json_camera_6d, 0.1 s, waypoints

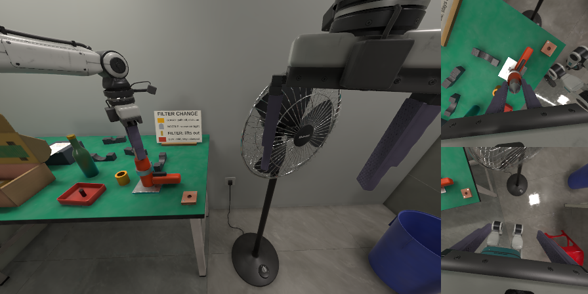R 142 34 226, 0 86 51, 95 16 -27, 128. L -275 19 497, 0 86 50, 66 38 -65, 38. Base. Camera 422, 0 -86 -51
{"right": {"position": [0.142, 0.034, 0.226], "rotation": [0.316, -0.480, 0.818, 0.949, 0.160, -0.273], "gripper": 0.128}, "left": {"position": [-0.275, 0.019, 0.497], "rotation": [0.755, -0.330, 0.566, 0.655, 0.379, -0.653], "gripper": 0.038}, "base": [0.000, 0.000, 0.000]}

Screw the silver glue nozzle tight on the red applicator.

{"right": {"position": [0.142, 0.034, 0.226], "rotation": [0.316, -0.480, 0.818, 0.949, 0.160, -0.273], "gripper": 0.128}, "left": {"position": [-0.275, 0.019, 0.497], "rotation": [0.754, -0.331, 0.567, 0.657, 0.379, -0.652], "gripper": 0.000}, "base": [0.000, 0.000, -0.001]}
